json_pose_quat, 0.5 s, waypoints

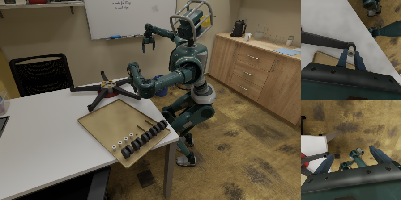R 368 -401 232, 1 0 -100, -70 -72 -1, 110. L 388 145 93, -6 -11 -99, -91 41 1, 22. Base. Camera 168 1187 733, 10 -82 -56, -99 -11 -1
{"right": {"position": [0.368, -0.401, 0.232], "rotation": [0.001, -0.927, 0.376, -0.005], "gripper": 0.110}, "left": {"position": [0.388, 0.145, 0.093], "rotation": [0.054, 0.541, -0.839, 0.032], "gripper": 0.022}, "base": [0.000, 0.000, 0.000]}

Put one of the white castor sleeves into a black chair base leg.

{"left": {"position": [0.386, 0.139, 0.088], "rotation": [0.000, 0.545, -0.838, -0.002], "gripper": 0.016}}
